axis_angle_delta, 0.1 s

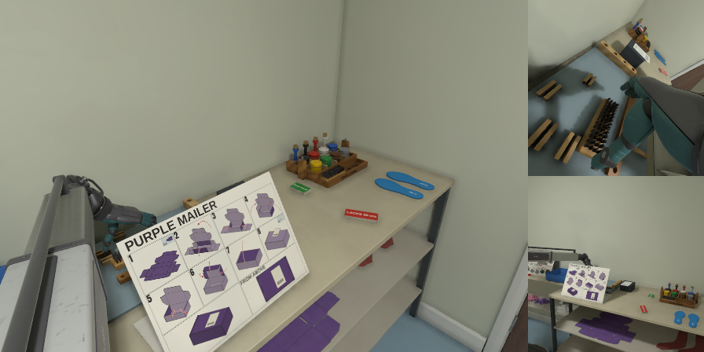R 787 -314 77, 0 0 -100, -2 -100 0, 93, tips 15 -24 115, 22 117 111, 4 118 114, -12 119 111, -29 114 89. Base. Camera -49 -66 675, 66 -60 -46, -68 -73 -2

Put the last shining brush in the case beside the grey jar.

position: 0.0 0.1 -0.2; rotation: -0.04 -0.02 1.00 0.2; thumb: 0.0 0.0 0.0; index: 0.0 0.0 0.0; middle: 0.0 0.0 0.0; ring: 0.0 0.0 0.0; little: 0.0 0.0 0.0
base: 0.0 0.0 0.0
